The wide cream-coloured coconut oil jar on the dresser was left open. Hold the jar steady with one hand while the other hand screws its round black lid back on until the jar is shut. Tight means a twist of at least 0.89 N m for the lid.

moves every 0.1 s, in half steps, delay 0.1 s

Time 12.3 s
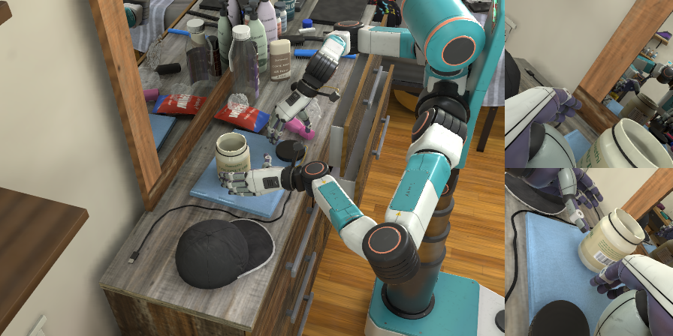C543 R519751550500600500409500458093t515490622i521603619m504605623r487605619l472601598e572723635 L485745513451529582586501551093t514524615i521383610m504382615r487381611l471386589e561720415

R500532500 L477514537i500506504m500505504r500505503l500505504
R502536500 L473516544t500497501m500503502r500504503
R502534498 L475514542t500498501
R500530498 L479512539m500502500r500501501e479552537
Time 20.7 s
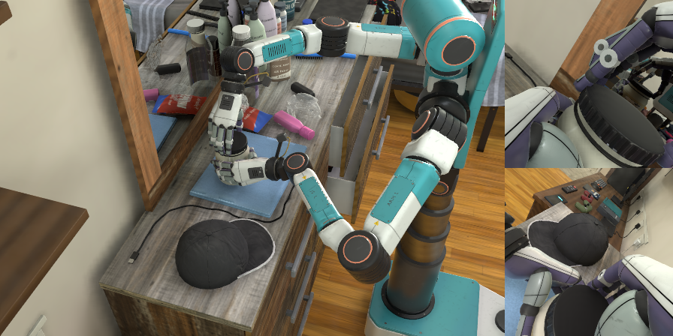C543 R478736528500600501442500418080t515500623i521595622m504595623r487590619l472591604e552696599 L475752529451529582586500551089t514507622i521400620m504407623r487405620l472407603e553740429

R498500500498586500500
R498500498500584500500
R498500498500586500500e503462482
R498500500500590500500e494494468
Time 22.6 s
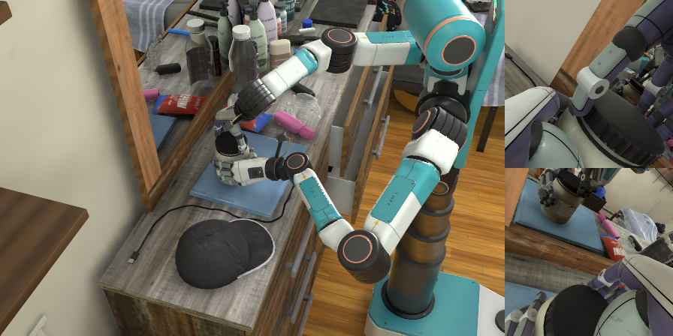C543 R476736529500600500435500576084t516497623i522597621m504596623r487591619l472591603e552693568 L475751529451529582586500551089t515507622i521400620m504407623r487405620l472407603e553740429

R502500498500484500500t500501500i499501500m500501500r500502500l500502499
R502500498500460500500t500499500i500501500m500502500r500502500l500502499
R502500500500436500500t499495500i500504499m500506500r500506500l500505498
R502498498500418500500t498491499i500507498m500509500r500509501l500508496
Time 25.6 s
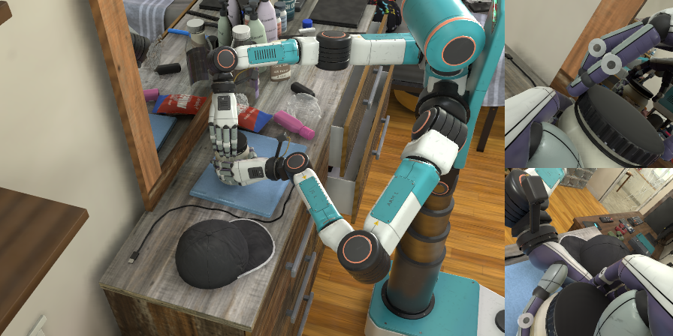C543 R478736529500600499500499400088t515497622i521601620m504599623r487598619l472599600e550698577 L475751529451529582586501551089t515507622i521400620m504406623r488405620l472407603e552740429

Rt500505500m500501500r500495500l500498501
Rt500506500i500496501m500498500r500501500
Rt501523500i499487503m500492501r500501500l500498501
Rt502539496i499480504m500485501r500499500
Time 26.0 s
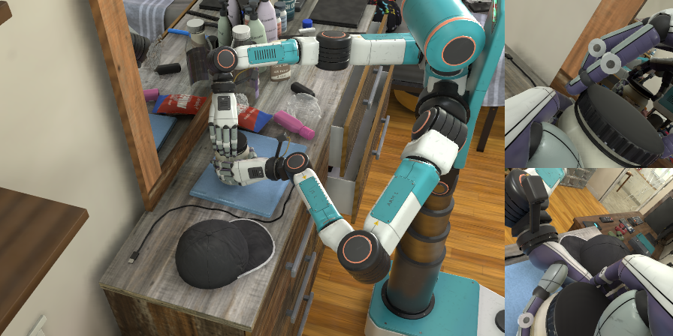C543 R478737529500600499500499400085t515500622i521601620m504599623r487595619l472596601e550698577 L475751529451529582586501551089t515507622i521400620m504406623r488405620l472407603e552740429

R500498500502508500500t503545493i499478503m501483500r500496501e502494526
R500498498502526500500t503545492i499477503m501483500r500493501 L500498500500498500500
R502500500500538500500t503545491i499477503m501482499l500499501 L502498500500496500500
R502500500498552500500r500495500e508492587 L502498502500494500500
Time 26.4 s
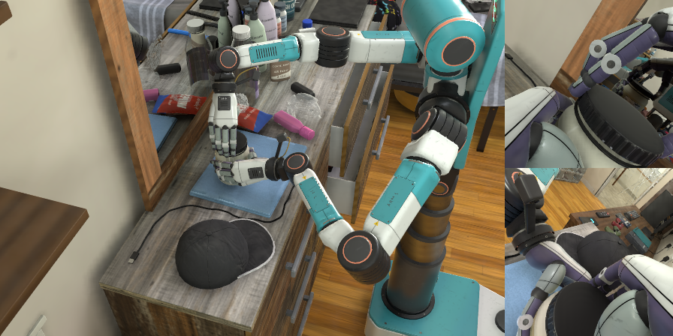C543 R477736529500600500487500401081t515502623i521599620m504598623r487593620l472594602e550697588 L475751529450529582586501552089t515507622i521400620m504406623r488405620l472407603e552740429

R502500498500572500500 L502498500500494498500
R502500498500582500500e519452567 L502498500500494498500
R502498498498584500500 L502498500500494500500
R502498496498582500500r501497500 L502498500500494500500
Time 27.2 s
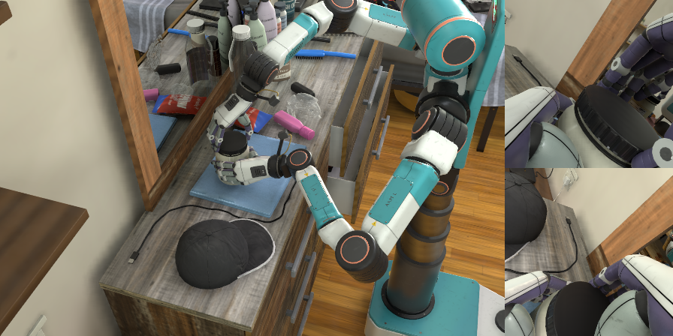C543 R478737528500600500402500478081t515502623i521599620m504598623r488594619l472593603e555681598 L475751529444529578581501558089t514507622i521400620m504406623r488405620l472407603e552743432

R498500498500594500500e478552440 L500498500500494498500
R498500498500586500500e483542433 L502498500500494500500
R500500498500574500500 L502498500500494500500
R500500500502564500500
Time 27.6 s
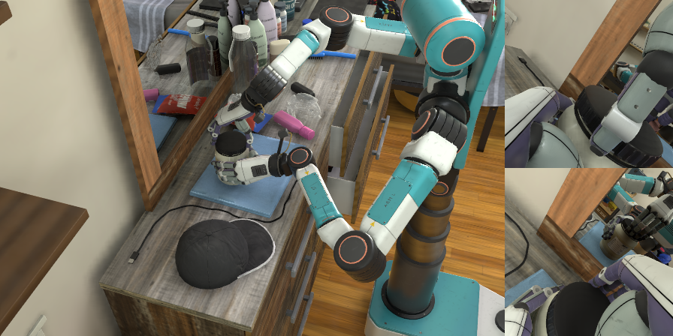C543 R477737528500600499408500539081t508503622i523599621m506599623r488595619l472593603e551689585 L475751529442529576579500561089t514507622i521400620m504406623r488405620l472407603e551745433

R500500502502556500500t513544491m498480500r500493501
R500500502500550500500t518544491r499491501
R502500504500540498500t521544491i495478503r499490501
R502500502500526498500t523544491
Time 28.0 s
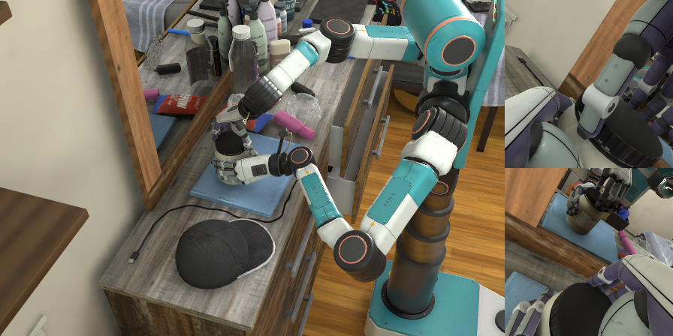C543 R477737528500600500424500565080t503503622i525598621m507600623r487595619l472593603e551690573 L475751529443528577580500560089t513507622i522400620m504406624r488404620l472407603e551744433

R502498500500494502500t525545491m496479500r500492501 L502498500500498500500t502467499i499515503m501519498r500512501
R502498500500488502500t526545490 L500498500500498500500
Rt523546489i494479502m496480499r500495501
R500500496m497482499r500498500 L502498500
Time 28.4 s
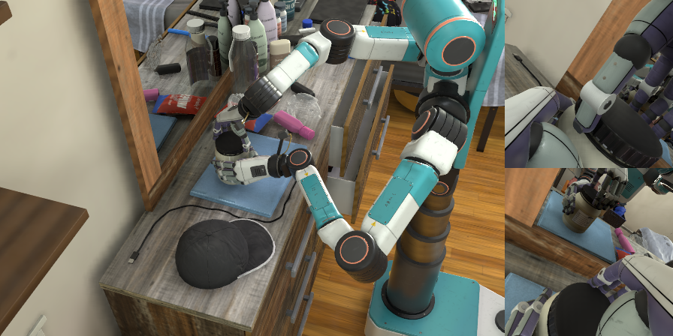C543 R477737528499600500421500562081t511502623i523598621m505598623r487592619l472593603e551690576 L475751530445528579582500557089t513507622i521399620m504406624r488404620l472407603e552743431

hold
Rt511528497i497487502m499489500 Lt501480501i500509502m500512500r500507501
Rt500504500i500498500m500498500r501499500 Lt500497500i500502500m500502500r500501500
Rt498499500i501500500m501500500r501500500 Lt500501500i500499500m500499500r500499500e501520514
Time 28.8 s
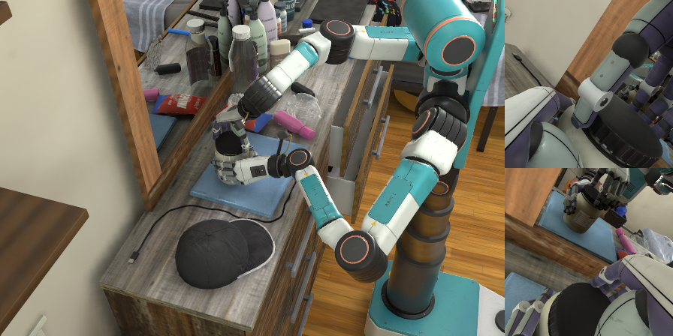C543 R477737528500600499421500562082t512502623i522599620m504599623r486594619l472593603e551690576 L475751530445528579582500558091t513507622i521399619m504405624r488403620l472407603e552743432

Rt499499500i500501500l500501500 Li500499500l500499500
Rt500499500i500501500m500500501r500501500l500501499 Lt500501500i500500499m501500500r500499500l500498499e505520510
Ri500501500m499501500l500502499 Li500500499m500499500
R502492500t501497499i500502499m499504500r500502501l500504498 L504496496t500503500i500498498m500496500r500497500l500497498
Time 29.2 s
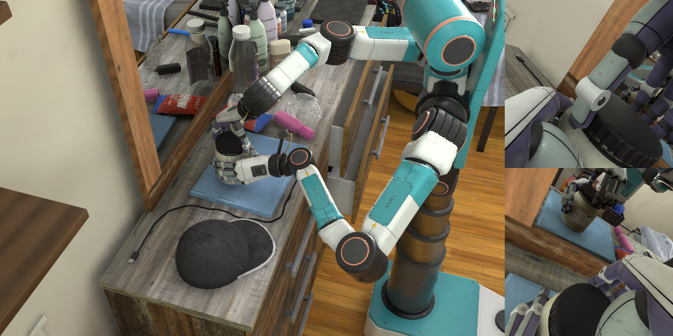C543 R477737528499600500423500564086t511499623i523601620m505601623r486595619l472594602e551690575 L475751529443528577581500559093t513510621i521395619m505404624r488402620l472405602e553747433

R504476500t502493499i499503499m499505500r501508500l500505497 L511492485t501507497i500490493m500489498r500489498l500493496
R506456502500498500500t503489499i498502499r501510500l500506497 L522486471t502510495i500487492m500484495r500485495l500489493
R514438507500488500500t503492500m500501500 L533478456t504510494i500487491m500486493r500489495l500486490e533476458
R523428514500480500500t502497500 L540468449t500507496i500492494m500488493r500490494e545474451
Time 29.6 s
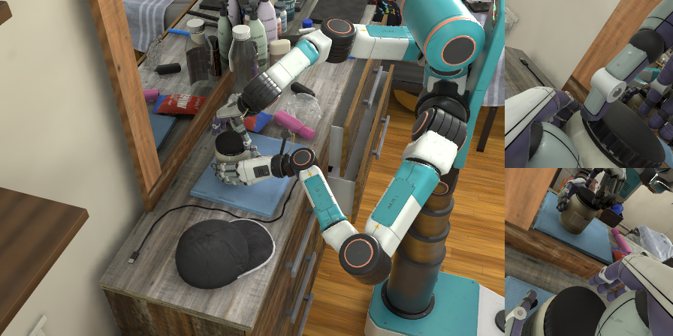C543 R478730528499600500422500563093t513491622i522603619m504606623r487604619l472600599e552686577 L479749525443528577580500560093t514519618i521385611m504390620r488389616l472396597e557743427

R537430521500476500500 L542462449t500504498i500496497r500493495l500493494e545468451
R545438523500474498500 L537458452i500500501e541460455
R548450527500474498500e519454569 L533458460r500498499e537458460
R546462527500478500500e524450564 L526460468i500503502e530460468
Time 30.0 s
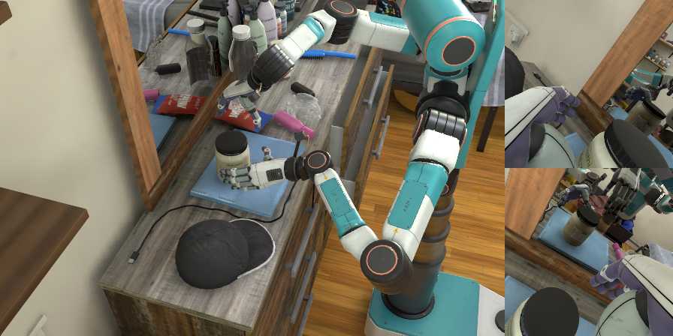C543 R486716532500600500412500547093t515490622i521603619m504605623r487606619l472601599e555677591 L487741514443529577580500560093t515523615i521379608m504382615r487381611l471387589e566734417

R537476521500484500500e519470547 L520468477i500503502e520468477
R523488512500490498500e510488529 L511480485e511478487
R510496505 Le504490494
L500496498
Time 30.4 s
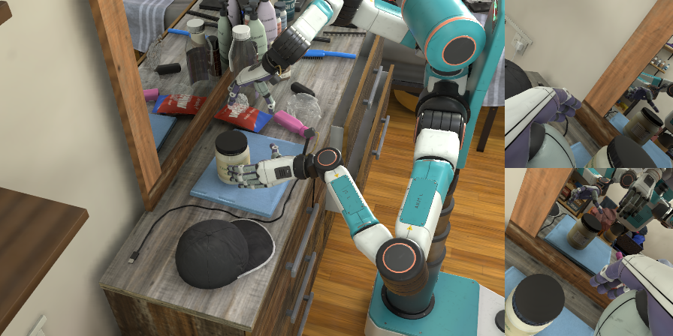C543 R492712536499600500407500538093t515490622i521603619m504605623r487606619l472601599e558672599 L490735509443529577580500560093t514524615i521382610m504381615r487381611l471387589e569729413

hold
hold
hold
hold
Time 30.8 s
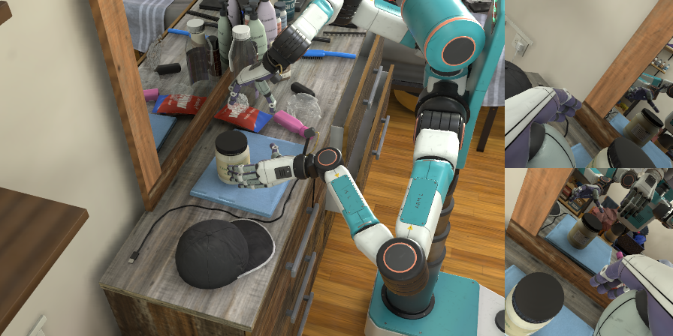C543 R492712536500600500407500538093t515490622i521603619m504605623r487606619l472601599e558673598 L490735509443528577580500560093t514524615i521383610m504381615r487381611l471387589e569729413

hold
hold
hold
hold
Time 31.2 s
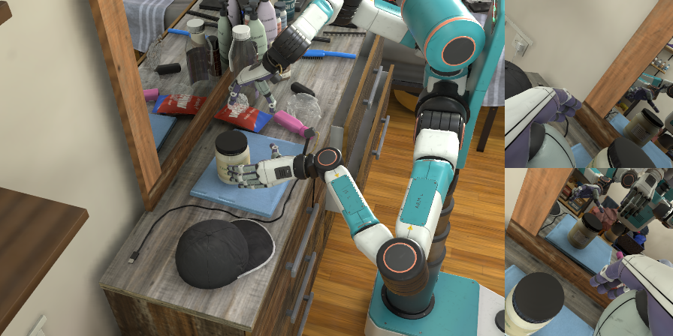C543 R492712536500600500407500538093t515490622i521603619m504605623r487606619l472601599e558673598 L490735509443528577580500560093t514524615i521383610m504381615r487381611l471387589e569729413

hold
hold
hold
hold
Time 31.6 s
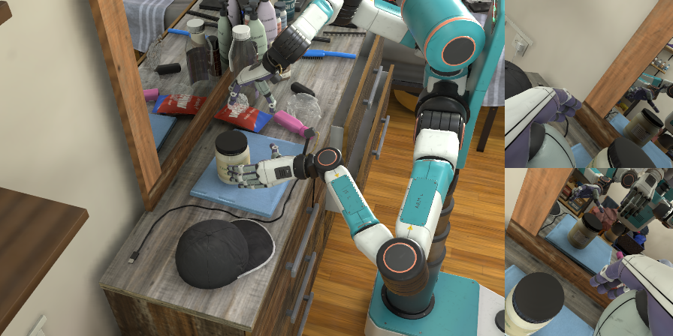C543 R492712536500600500407500538093t515490622i521603619m504605623r487606619l472601599e558673598 L490735509443528577580500560093t514524615i521383610m504381615r487381611l471387589e569729413

done
